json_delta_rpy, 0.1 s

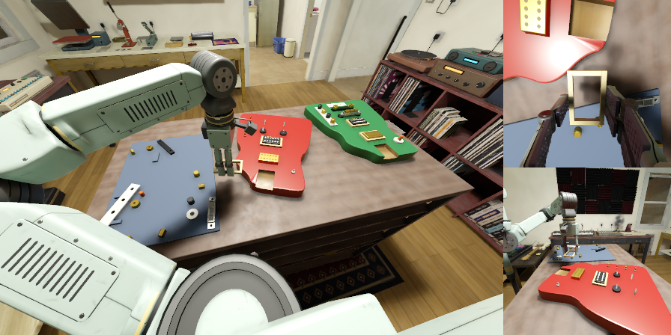R 586 -31 101, -1 0 -100, -96 28 1, 51. Base. Head -14 48. Camera 233 -19 466, 65 -16 -74, -24 -97 0

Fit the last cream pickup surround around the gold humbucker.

{"arm": {"position": {"x": 5.3, "y": -20.9, "z": 0.0}, "rotation": {"roll": 0.0, "pitch": -0.1, "yaw": -1.3}, "grip": 0.35}}
